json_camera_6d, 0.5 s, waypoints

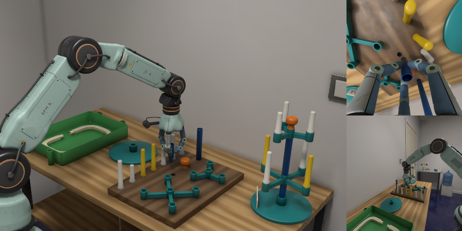R -8 126 1561, -1 92 38, 22 -37 90, 14, tips 0 -12 146, 14 9 146, -14 8 146. Base. Camera 821, 2 -93 -38
{"arm": {"position": [-0.008, 0.126, 1.561], "rotation": [-0.976, -0.093, 0.199, 0.220, -0.374, 0.901], "gripper": 0.014, "thumb": [0.000, -0.012, 0.146], "index": [0.014, 0.009, 0.146], "middle": [-0.014, 0.008, 0.146]}, "base": [0.000, 0.000, 0.000]}

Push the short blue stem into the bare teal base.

{"arm": {"position": [-0.075, 0.049, 1.626], "rotation": [-0.977, -0.091, 0.190, 0.211, -0.375, 0.903], "gripper": 0.016, "thumb": [0.000, 0.012, 0.130], "index": [-0.016, -0.009, 0.123], "middle": [0.016, -0.009, 0.123]}, "base": [0.000, 0.000, 0.000]}
